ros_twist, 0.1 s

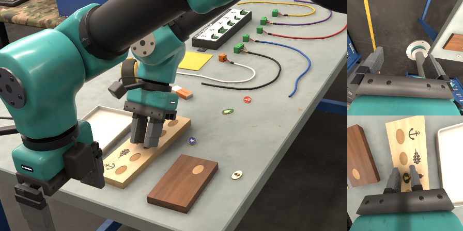R 747 77 857, 2 50 -87, 100 -4 0, 23. L 629 419 1004, 0 0 -100, 0 -100 0, 94. Camera 198 801 1452, 47 -72 -52, -86 -50 -9

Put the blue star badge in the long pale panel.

right_twist: {linear: {x: -0.018, y: -0.026, z: 0.057}, angular: {x: 0.00, y: 0.00, z: 0.09}}
right_gripper: {position: 0.030}
left_twist: {linear: {x: 0.000, y: 0.000, z: 0.000}, angular: {x: 0.00, y: 0.00, z: 0.00}}
left_gripper: {position: 0.094}
